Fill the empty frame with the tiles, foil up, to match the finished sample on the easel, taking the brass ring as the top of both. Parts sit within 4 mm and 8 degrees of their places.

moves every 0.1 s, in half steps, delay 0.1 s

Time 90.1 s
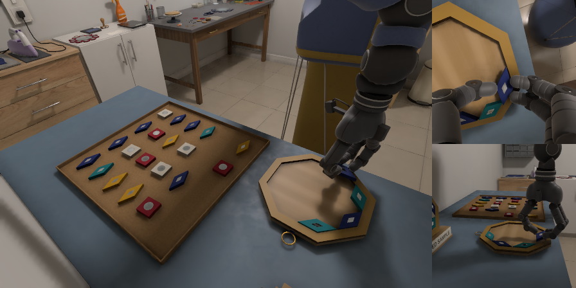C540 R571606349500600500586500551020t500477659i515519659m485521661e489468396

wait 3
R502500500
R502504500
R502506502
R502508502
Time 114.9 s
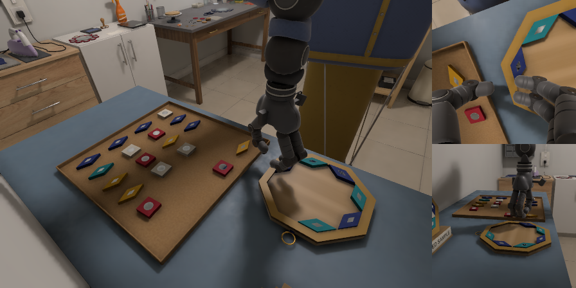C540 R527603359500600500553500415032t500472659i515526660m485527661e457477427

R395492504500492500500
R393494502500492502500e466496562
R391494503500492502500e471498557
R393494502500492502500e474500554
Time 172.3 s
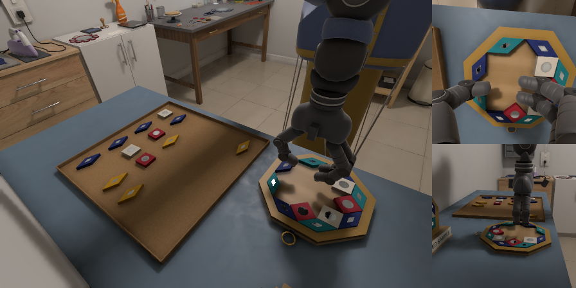C540 R548601346500600500581500441043t500467659i515532660m485532660e472473410

R394496527e441498573
R392496528502498502500e446502572
R392498528e448504573
R394500527500498500500e452504574
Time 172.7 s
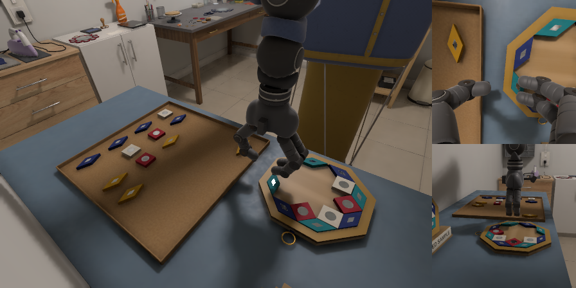C540 R522601352500600500582500442043t500467659i515532660m485532660e459472426

R394500527500498500500e456504572
R392500526e461506569
R392502526e466506564
R392502528500498502500
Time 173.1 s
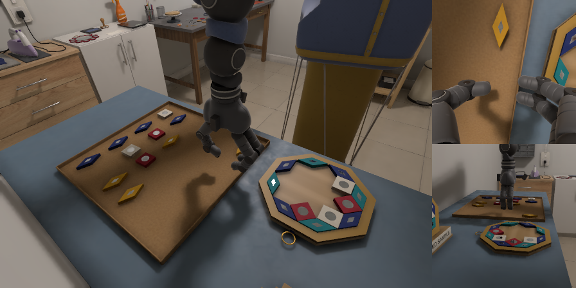C540 R502602357501600500582499443043t500467659i515532660m485532660e449472441

R392504528
R394504529502498502500e473510560
R394506527502498502500e479508551
R395506525e482508547
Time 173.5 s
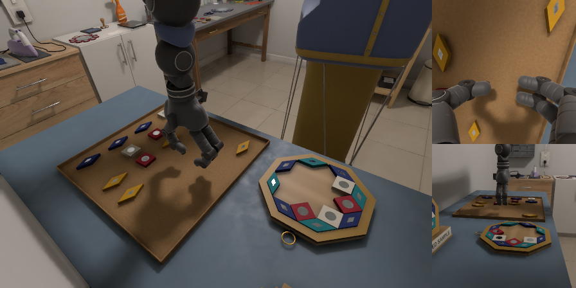C540 R478603362501600500583499444043t500467659i515532660m485532660e443474455

R394510527e482512547
R400512526500498502500e483518541
R413514523e487516530
R433516516
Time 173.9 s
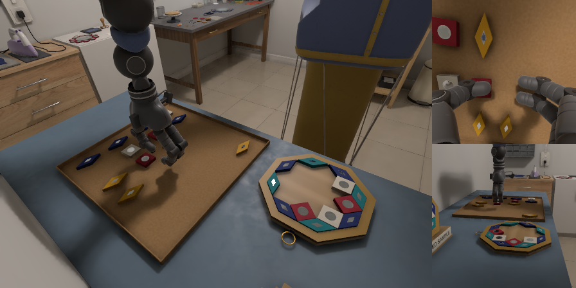C540 R454606368501600500584500446043t500467659i515532660m485532660e439476466

R455514511
R474512509
R489510504e496522501
R496508501e496524499
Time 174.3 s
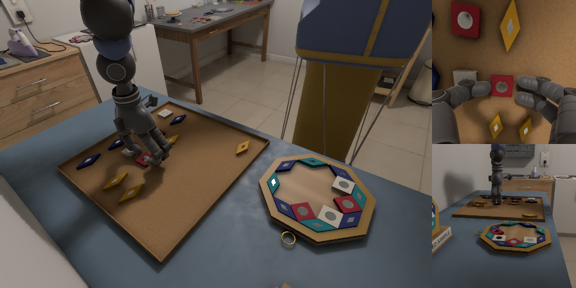C540 R444610370500600500584500446043t500467659i515532660m485532660e437478469

R500506500e496526499
Re496524501
hold
R504498501
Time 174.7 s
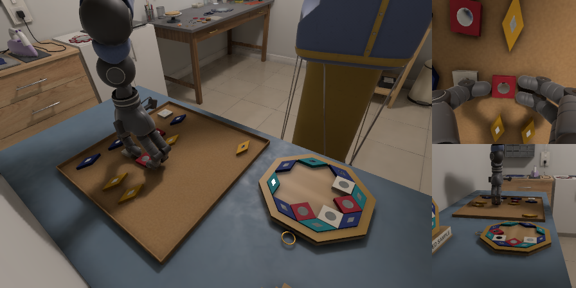C540 R444611370500600500584500446043t500467659i515532660m485532660e436482470

hold
hold
hold
hold
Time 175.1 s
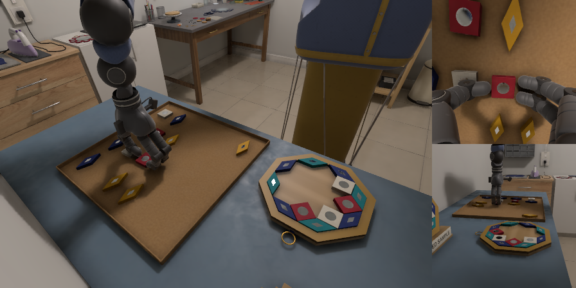C540 R444611370500600500584500446043t500467659i515532660m485532660e436482470

Rt500506500i500496500m500495500
Ri500495500
Ri500495500m500495500
Rt500501499i500499500m500498499
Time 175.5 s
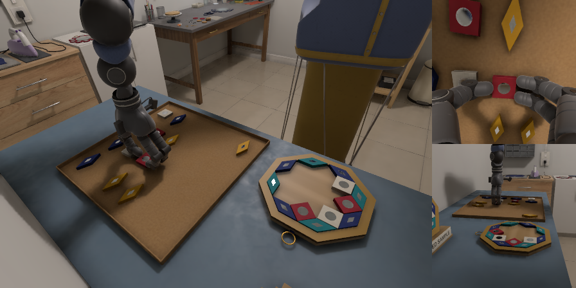C540 R444611370500600500584500446036t500471659i515529660m485529661e436482470

Rt500502498i500499499m500498498
R504492501t500503498i500499499m500497498
R506486501500498500500m500498499
R516478499500496500500i500498500m500498500
R531474496500494500500t500503499
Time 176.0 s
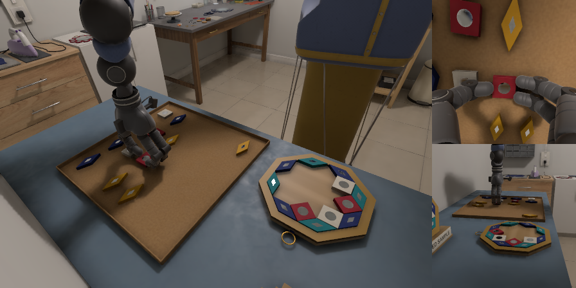C540 R444610370500600500584500446034t500472658i515528659m485528659e436482470

R553472491500492500500i500497499m500497499
R572474489500488500500t500504499i500496499m500496499e509486475
R591478487500484500500t500505499m500495499e511488470
R608480484500482500500t500506498i500496498e515488458
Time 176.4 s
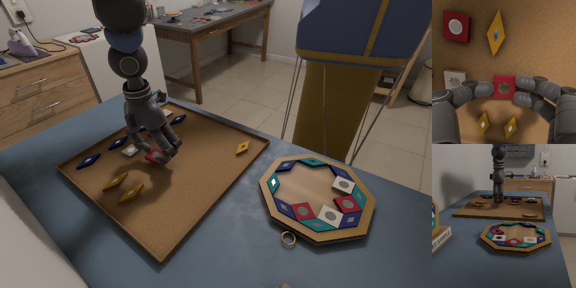C540 R454606369500600500587500451034t500472658i515528660m485528660e437479468

R614484485502482500500i500495498m500495498e516490452
R616486484500480498500t500507497i500494498m500494498e519490447
R614488483500480498500
R614490483500480498500i500495498
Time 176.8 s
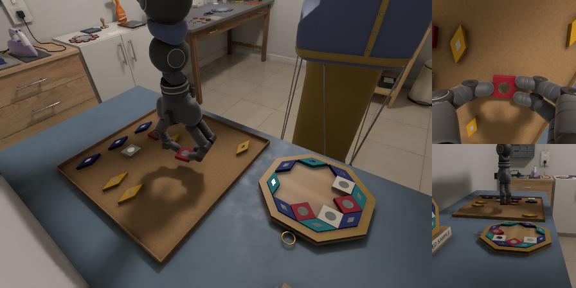C540 R477603366499600500593501463033t500472659i515528660m485527660e441476459

R614492483500480498500t500506497m500495498e528496436
R614492481500480498500e530494435
R612492483500482500500e532492435
R614494483500482500500e538500428
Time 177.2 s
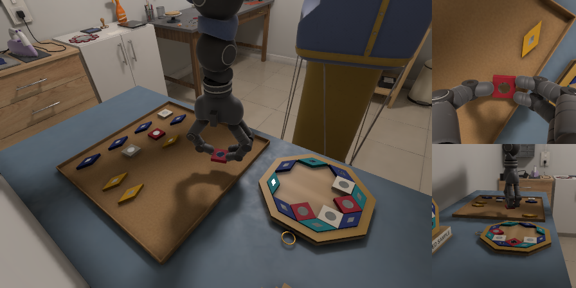C540 R500601362500600500597500477033t500472659i515527660m485527660e447474445

R614496483500480498500t500505498i500496498e540502429
R616496484500480498500m500496499e544500428
R612498483500480500500e548498426
R614500483500480500500e550500427
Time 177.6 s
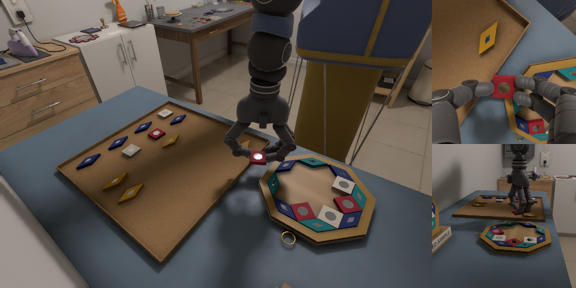C540 R524601358500600500600500491033t500472659i515527660m485527660e456472429

R614502483500480498500e554504428
R614504483500482498500
R599506484500484498500
R584508487498486500500
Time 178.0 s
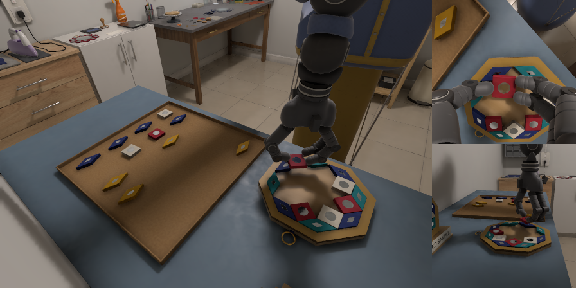C540 R547602354500600501600500505033t500472659i515527660m485527660e469472413

R561510492498490500500
R542512497500492500500e522510474
R523510497e511508486
R513508499e501510494
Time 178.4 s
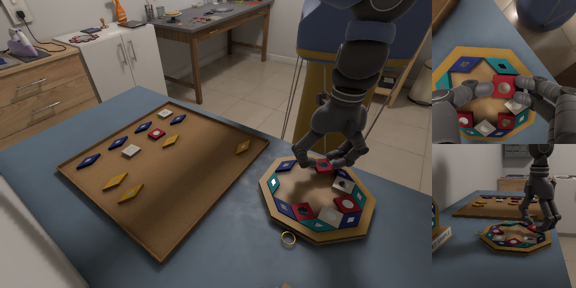C540 R561604352499600501599501514033t500472659i515528660m485527660e478474403

R506506501e496510499
Re496504501
hold
hold
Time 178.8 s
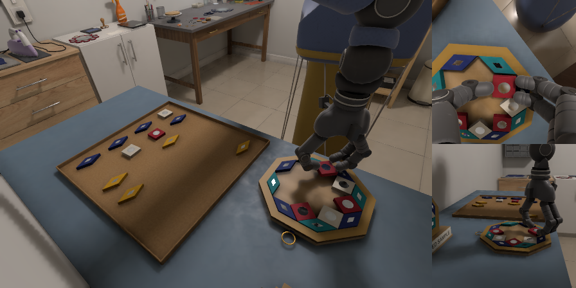C540 R562606352500600500599500514033t500472659i515528660m485527660e479475402

R500498500498500500500
R500500500
R500502502
R502502500
R502504500
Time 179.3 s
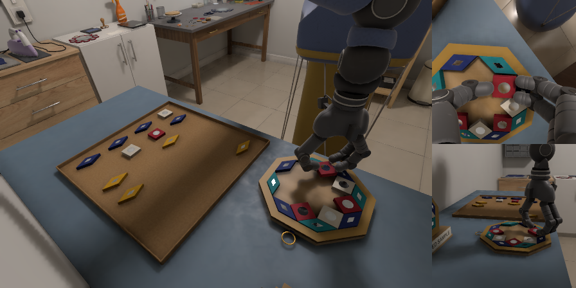C540 R562606352500600500599500514033t500472659i515528660m485527660e478476403

R502506500
R502506500
R504504501
R505502503
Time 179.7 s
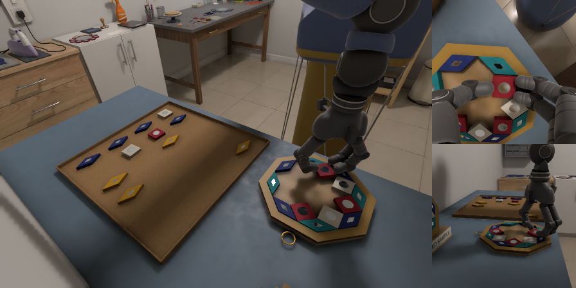C540 R562608352500600500599500514033t500472659i515528660m485527660e478477402

R507500504
hold
R505498503
hold
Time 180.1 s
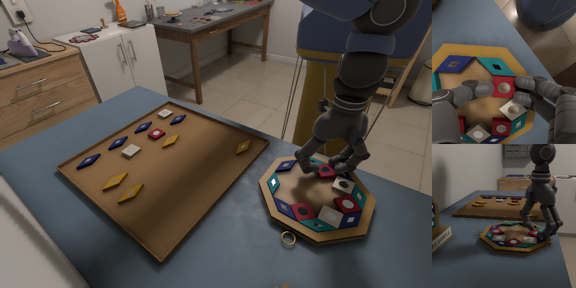C540 R563608352500600500599500514033t500472659i515528660m485527660e478477402

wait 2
Rt500503499i500498499m500498500
Rt500501500i500500501m500499500
Rt500498500i500502500m500502500
Rt500497500i500503500m500503500
Rt500495500i500505500m500505500
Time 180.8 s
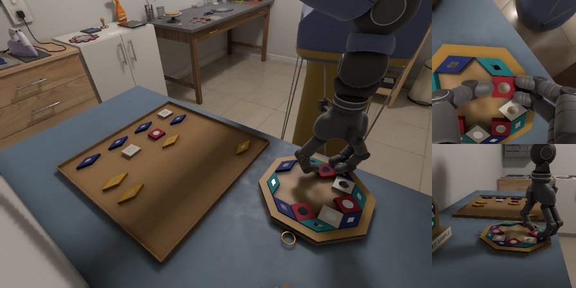C540 R563608353500600500599500514034t500471659i515528660m485527661e478477402

Ri500503500
Rm500503500
Rm500503500
hold
hold
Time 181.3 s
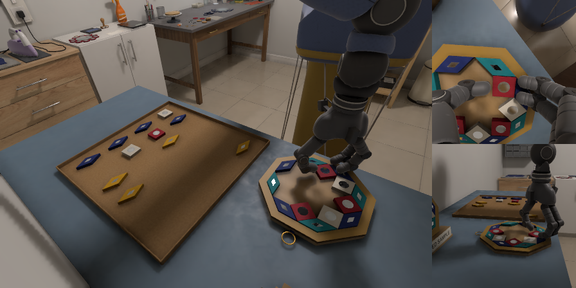C540 R563608353500600500599500514044t500466659i515532660m485533660e478477402

R502494500
R502490500
R498484502m500499500
R491478504502502500500
R472474508502504500500e478482526
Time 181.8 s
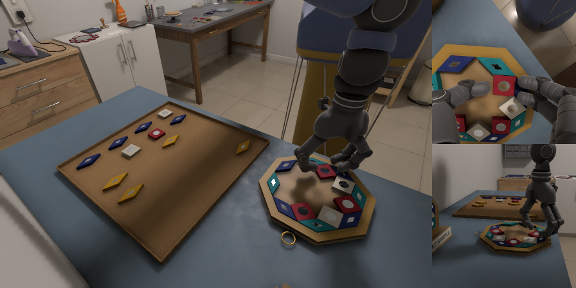C540 R563607353500600500599500514044t500466659i515532660m485533660e478476403

R450476512500508500500e463484541
R427480517500512500500e447488558
R410486520500514500500e438496569
R399488522500516500500e434500578
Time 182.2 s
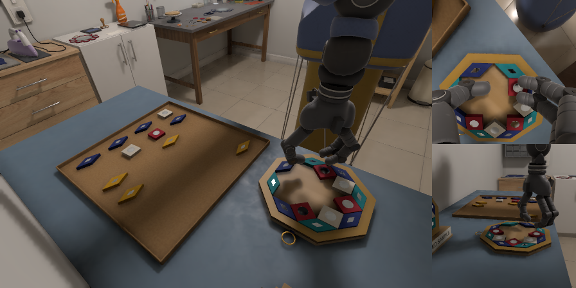C540 R553602355500600500600500509044t500466659i515532660m485533660e471473410

R397490523500516500500e436502580
R397494523500516502500e440504579
R399496524502516502500e447506575
R399498524502516500500e451506576
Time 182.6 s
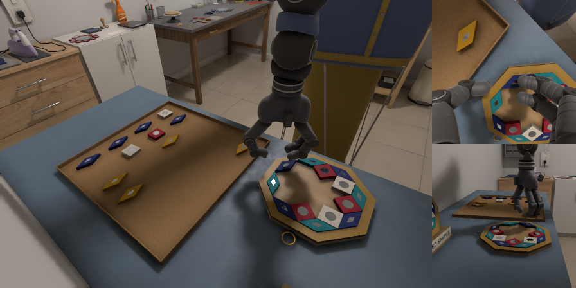C540 R530601359501600500600499497044t500466659i515532660m485533660e458472427

R399498524500516500500e455506576
R397498523500518502500e457508577
R397498523500518502500e461508576
R399500524500516502500
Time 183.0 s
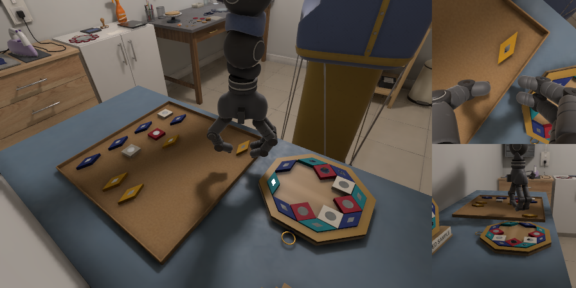C540 R508601364501600500599499485044t500466659i515532660m485532660e448473444

R397500523502516502500
R397500523502516502500
R397502523500516502500e477512561
R397504523500516502500e479508559
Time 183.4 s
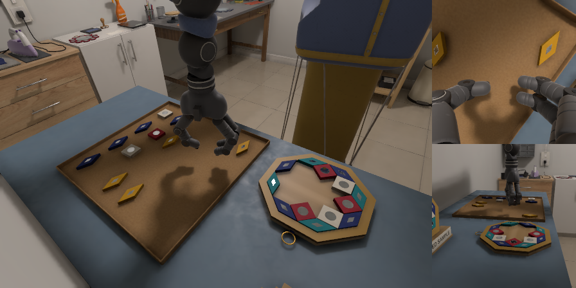C540 R486602369501600500596499473044t500466659i515532660m485532660e441476458

R395504523500516502500e483510554
R399504524500516502500e483516552
R399506524500516502500e486514546
R397506523500516502500
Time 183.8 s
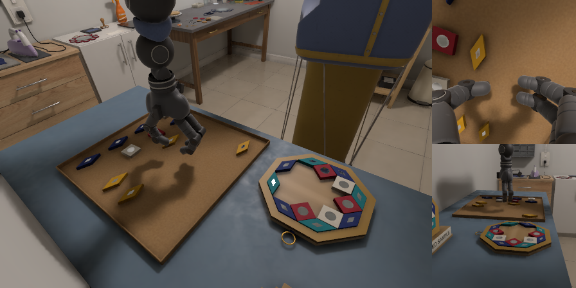C540 R466603373501600500593499464044t500466659i515532660m485532660e437477471

R397508523500516502500
R407512523500516502500
R418514519500514502500e494514517
R435514515500510502500
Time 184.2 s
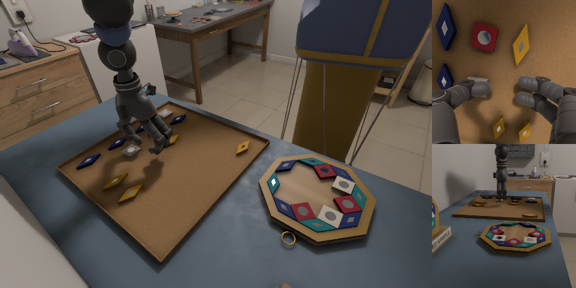C540 R442606378501600500588499452044t500466659i515532660m485532660e435481479

R457512509500506502500
R476512507500504502500
R489510504
R498508502
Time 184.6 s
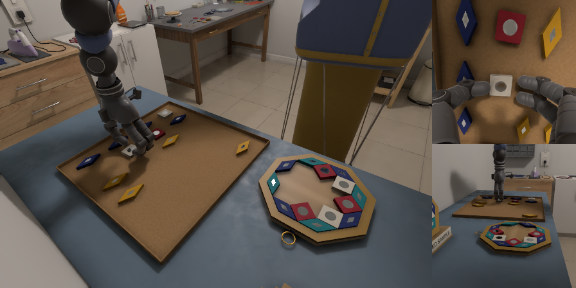C540 R431609380501600500585499447044t500466659i515532660m485532660e434482482

R502504500
R502502500
hold
hold
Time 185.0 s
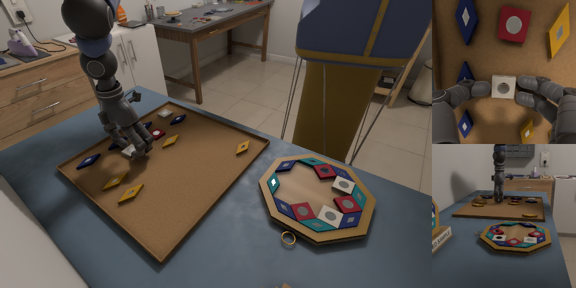C540 R431611381500600500585500447044t500466659i515532660m485532660e434483481

hold
Rt500506500i500495500m500495500
hold
Ri500495500m500495500
Rt500501498i500499499m500499499
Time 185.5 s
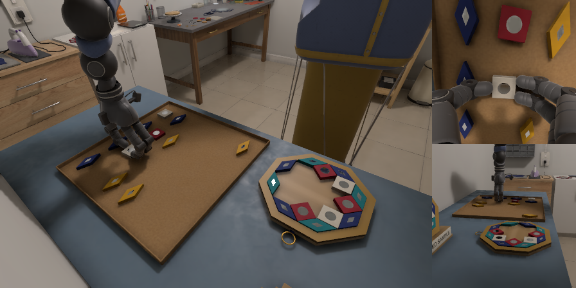C540 R430611381500600500585500447036t500471659i515528660m485529660e434483481

Rt500502498i500498499m500499499
Ri500498499m500498499
R504494501t500502499
R504490501
R511484498i500498500
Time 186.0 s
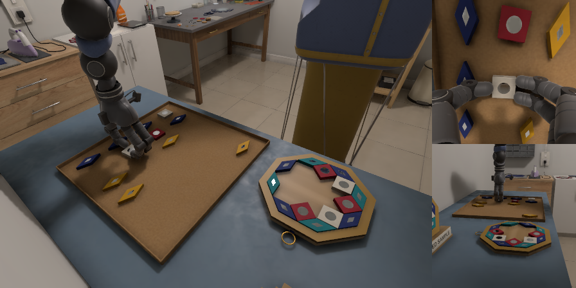C540 R431611381500600500585500447034t500471658i515528660m485528660e434483482

R521478496502502500500t500503500i500497500m500498500
R540474492t500503499i500497499
R557474490t500504499i500496499m500497499
R577476486t500505498i500495498m500496499e507486479
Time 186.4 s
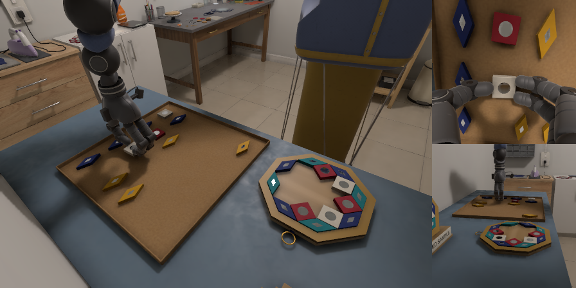C540 R435608380500600500584500446034t500471658i515527660m485527660e434482481

R590478482500502500500
R601480478t500506498m500495499
R605486479500502500500t500507497i500494497m500495498
R605488479t500506498i500494498e512492453
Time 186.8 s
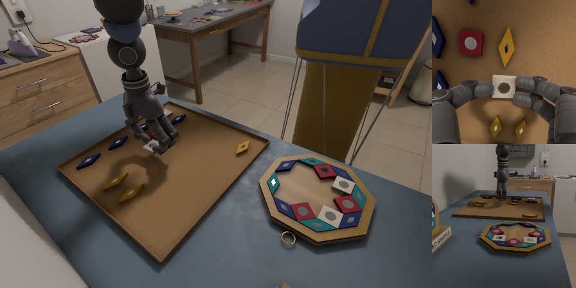C540 R450604376499600500584501445033t500471659i515527660m485527660e436479476

R605488479500502498500e512492453
R605488477i500495498m500496498e515494448
R605492479500502498500t500505498m500496499e515500448
R605492479e518500445
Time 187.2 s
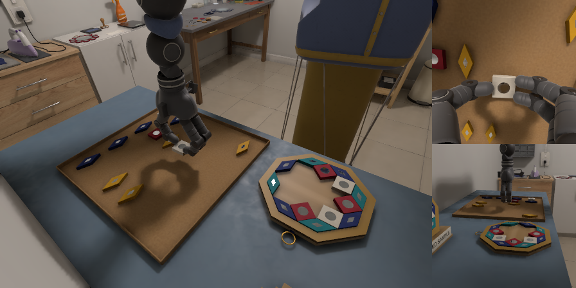C540 R474602371500600500583501444033t500471659i515527660m485527660e439477465

R605494479500502500500i500496498m500497499e521500439
R605494477e524500436
R605496479500502498500e526500436
R605494477498502498500e530498435
